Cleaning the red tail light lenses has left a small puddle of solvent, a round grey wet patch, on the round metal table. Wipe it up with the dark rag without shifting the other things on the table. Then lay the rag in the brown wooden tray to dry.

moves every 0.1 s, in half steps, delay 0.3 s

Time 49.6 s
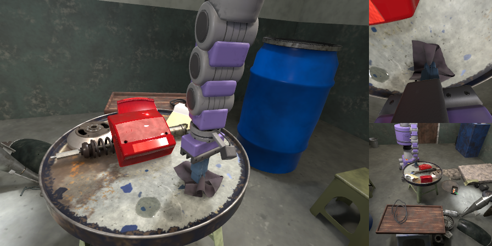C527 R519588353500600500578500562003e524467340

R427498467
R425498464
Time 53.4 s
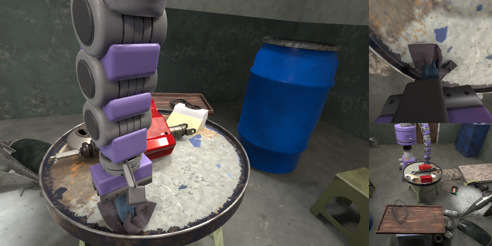C527 R482588324500600500578500562003e493467312

R550498534
R548498536
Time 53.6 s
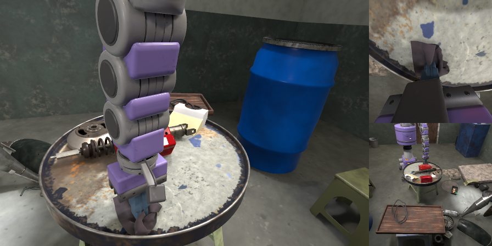C527 R489588326500600500578500562003e497466315

R547498538
R546498539
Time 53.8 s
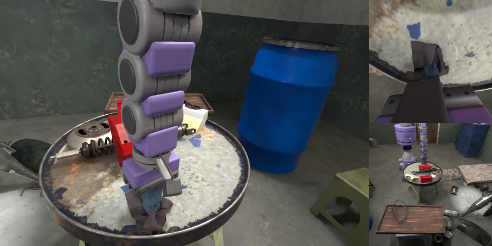C527 R494588329500600500578500562003e501466319

R544498541
R542498540
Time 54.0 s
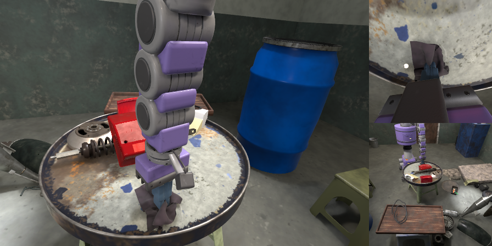C527 R499588333500600500578500562003e505466323

R539498537
R534498533
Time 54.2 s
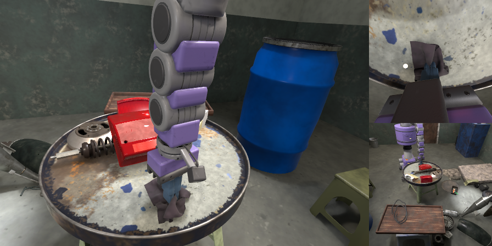C527 R504588337500600500578500562003e509466327

R524498524
R516498515
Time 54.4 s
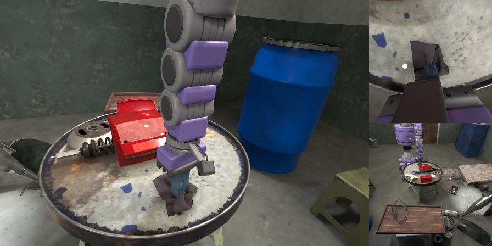C527 R508588342500600500578500562003e513466331

R510498507
hold
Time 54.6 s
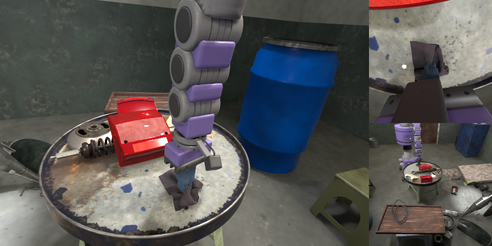C527 R511588345500600500578500562003e517466334

hold
hold
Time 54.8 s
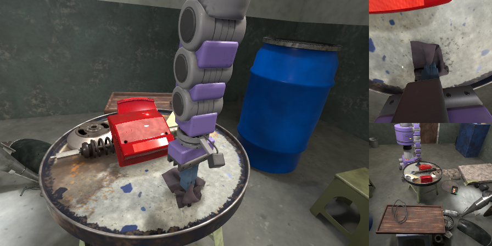C527 R513588347500600500578500562003e518466336

R501488498
R501474498
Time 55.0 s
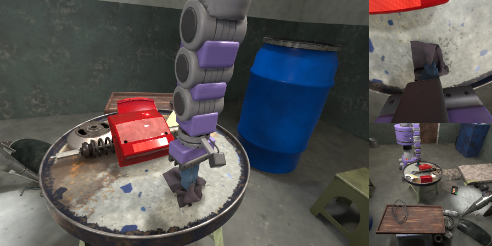C527 R513588347500600500578500562003e519466336

R500452500
R500432500
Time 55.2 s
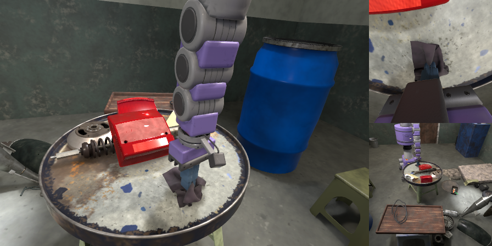C527 R513588347500600500578500562003e519466336

R499414496500496500500
R502404488500494500500
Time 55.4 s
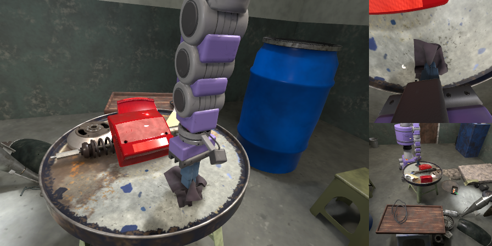C527 R513585346500600500578500562003e519464336

R501402475500494500500e515410492
R502404465498496499500
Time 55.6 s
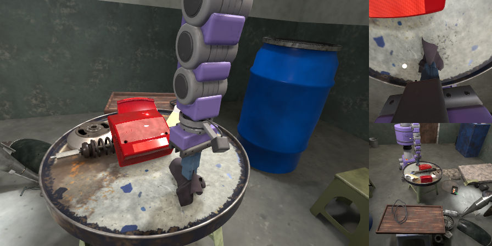C527 R513577346500600500578500562003e519457336

R502412446498494499500
R507420437498494499500
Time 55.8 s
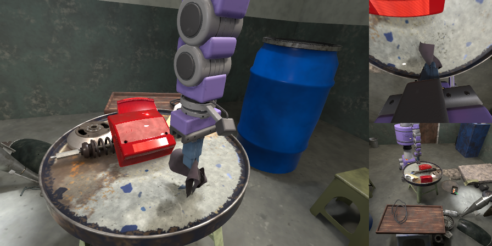C527 R513567345500600501577500564003e521447336

R507434431498494499500
R505450428498496499500
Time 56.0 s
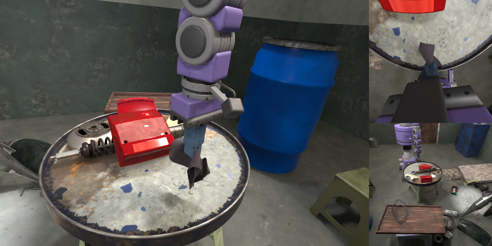C527 R513557340500600501576500565003e522437335

R504462434498496499500
R504472447498496499500
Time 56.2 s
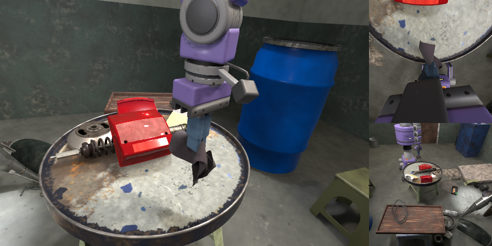C527 R514550333500600501574499567003e520428330

R504480461
R501486477
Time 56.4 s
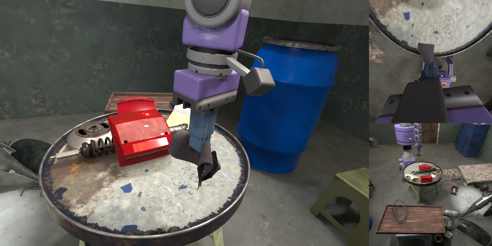C527 R514545326500600501573499569003e518422324

R501492490
hold
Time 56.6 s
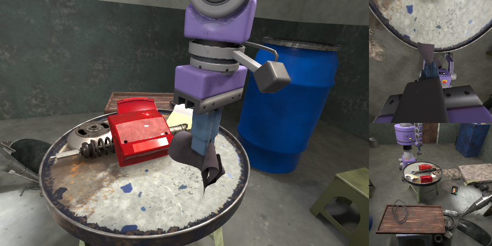C527 R514543320501600501572499570003e516420319

hold
hold
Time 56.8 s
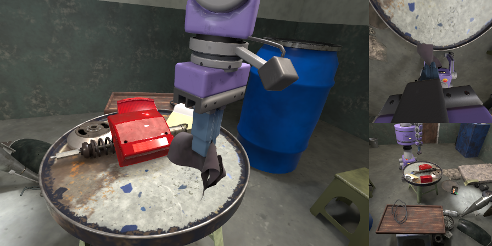C527 R514542319500600501572499570003e515418317

hold
hold
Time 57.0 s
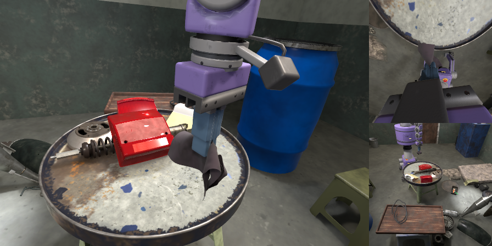C527 R514541318500600500572500570003e515418317

hold
hold
